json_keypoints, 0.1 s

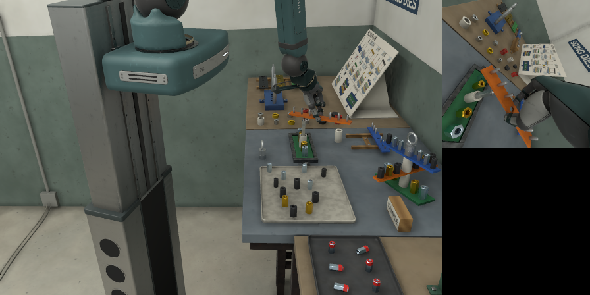R 337 469 132, 35 -3 -94, 9 100 0, 11, tips 17 29 124, 16 65 125, 6 45 62. Base. Camera 507 -787 662, -34 82 -46, 93 36 -4
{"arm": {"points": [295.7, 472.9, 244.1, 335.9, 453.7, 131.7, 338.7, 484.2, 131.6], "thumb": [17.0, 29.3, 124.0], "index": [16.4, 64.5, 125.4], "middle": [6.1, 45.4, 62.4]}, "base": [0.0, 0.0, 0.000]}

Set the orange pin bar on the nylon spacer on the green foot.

{"arm": {"points": [283.0, 473.5, 238.5, 337.0, 465.1, 131.2, 336.5, 485.1, 131.3], "thumb": [17.9, 46.6, 118.6], "index": [17.9, 47.1, 120.3], "middle": [6.1, 44.9, 62.7]}}
